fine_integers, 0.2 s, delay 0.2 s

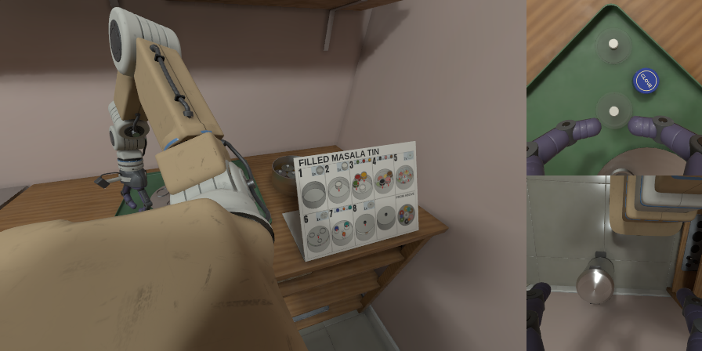R 273 -212 125, 0 0 -100, 0 100 0, 126, tips 0 -74 146, 0 74 147. L -242 575 79, -19 -20 -96, -73 68 0, 24, tips 0 21 130, 0 -20 130. Base. Head 75 35. Camera 44 86 502, 22 79 -58, 96 -27 0
27336,-21209,12539,-20,-31400,-7,12610,0,-7439,14612,0,7363,14674,-24159,57548,7945,11538,-26351,1600,2380,0,2077,12992,0,-1963,13049,0,0,0,13015,6180

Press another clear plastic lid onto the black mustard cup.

27308,-21169,12552,-20,-31394,-12,12610,0,-7436,14613,0,7360,14675,-24052,57486,2377,11444,-26444,1535,2391,0,2047,13028,0,-1990,13077,1,1,0,12986,6193
